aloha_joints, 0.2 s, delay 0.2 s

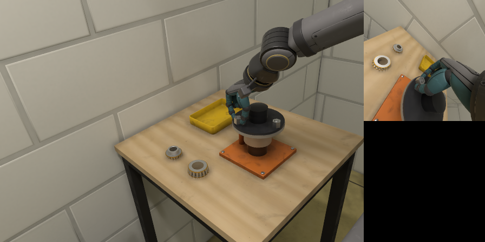R joints -6 -1 10 119 -29 32 47, 472 84 127, -1 0 -100, 98 -18 -1, 10, tips 14 24 104, 14 56 105, 5 37 53. Torso joints 449. Base. Camera 67 562 504, 69 -52 -51, -65 -75 -12
[-0.102, -0.013, 0.180, 2.074, -0.512, 0.561, 0.824, 0.12, 0.014, 0.024, 0.104, 0.014, 0.056, 0.105, 0.005, 0.037, 0.053, 0.449, 0.000, 0.000, 0.000]

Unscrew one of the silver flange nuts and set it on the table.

[-0.250, 0.276, 0.236, 1.729, -0.740, 1.289, 1.909, 0.14, 0.014, 0.023, 0.104, 0.014, 0.056, 0.105, 0.005, 0.037, 0.056, 0.449, 0.000, 0.000, 0.000]
